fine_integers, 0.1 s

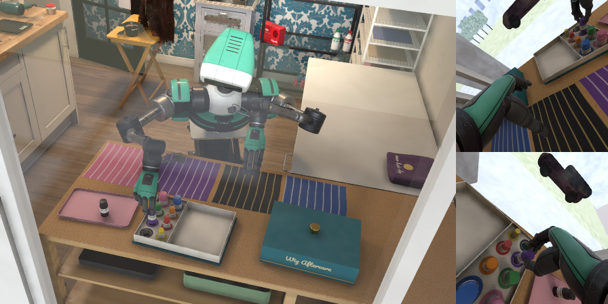R 724 -345 896, 0 0 -100, 96 -30 0, 16, tips 15 30 124, 24 62 125, 6 61 125, -10 43 56, -22 42 51. L 585 22 976, 0 0 -100, -96 29 0, 96, tips 15 12 123, 21 -106 124, 4 -106 125, -13 -107 122, -28 -104 102. Base. Camera 1880 -330 1993, -79 17 -59, 16 99 7
72417,-34470,89625,25249,18616,-30,1626,1482,2991,12402,2377,6156,12524,582,6078,12486,-1000,4304,5600,-2168,4165,5108,58542,2193,97582,-18662,25254,18,9600,1511,1204,12307,2106,-10568,12423,400,-10622,12529,-1250,-10688,12155,-2810,-10441,10220,0,0,0

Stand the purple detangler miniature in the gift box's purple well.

72403,-34345,89267,25245,18622,-32,124,1677,4322,12028,2220,5250,12236,569,5598,12292,-1029,4258,5622,-2130,4164,5108,58530,2200,97575,-18662,25255,19,9600,1511,1204,12307,2106,-10568,12423,400,-10622,12529,-1250,-10688,12155,-2810,-10441,10219,0,0,2
